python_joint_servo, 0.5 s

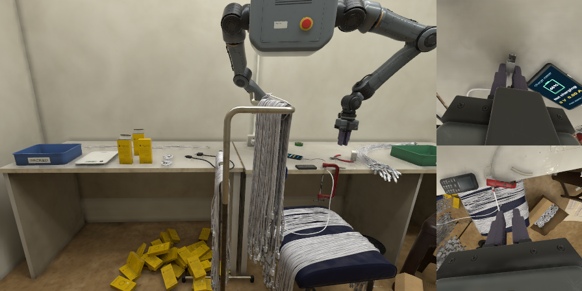R joints 43 77 -117 123 -20 -41 -85, 130 -337 164, 1 2 -100, 25 -97 -2, 16. L joints 45 -1 -100 45 -52 -27 131, 385 19 35, 0 5 -100, -1 -100 -5, 15. Torso joints 643. Base. Camera -1056 91 440, 95 19 -27, 20 -98 2
right.servo_j([0.746, 1.336, -2.048, 2.155, -0.348, -0.712, -1.476])
right.gripper.move(0.016)
left.servo_j([0.783, -0.010, -1.746, 0.789, -0.907, -0.470, 2.292])
left.gripper.move(0.015)
torso.move(0.643)
base.move(0.000, 0.000, 0.000)

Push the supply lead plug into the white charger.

right.servo_j([0.745, 1.335, -2.048, 2.154, -0.348, -0.712, -1.475])
left.servo_j([0.819, 0.193, -1.692, 0.951, -0.905, -0.432, 2.444])
left.gripper.move(0.000)
